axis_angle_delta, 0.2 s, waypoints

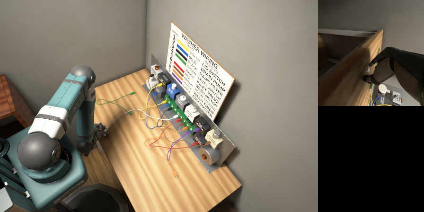R 363 209 14, 74 -10 -67, 13 99 0, 21, tips 15 22 124, 15 72 126, 6 43 74. Base. Camera 110 -425 1134, 44 40 -80, 73 -68 7

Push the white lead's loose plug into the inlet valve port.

position: 0.0 0.0 0.0; gripper: 1.2; thumb: 0.0 0.6 0.0; index: 0.0 -0.6 0.0; middle: 0.0 0.1 0.0
base: 0.0 0.0 0.0
